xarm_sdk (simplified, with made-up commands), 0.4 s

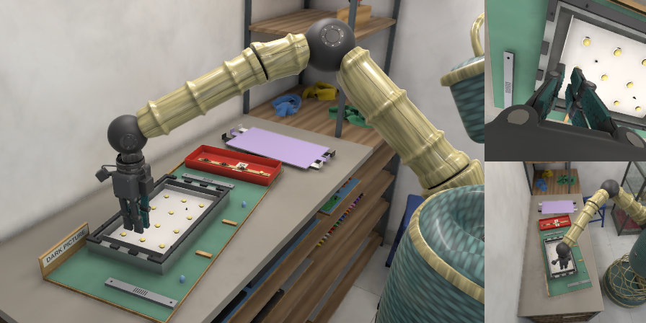R 776 115 98, 1 1 -100, 22 -98 -1, 13. Camera 29 712 741, 52 -72 -46, -80 -59 1
arm.set_servo_cartesian([775.8, 115.3, 97.9, -179.7, -0.4, 12.5])
arm.set_gripper_position(99)

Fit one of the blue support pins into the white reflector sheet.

arm.set_servo_cartesian([755.9, 24.9, 100.0, -179.6, -0.2, 12.5])
arm.set_gripper_position(213)
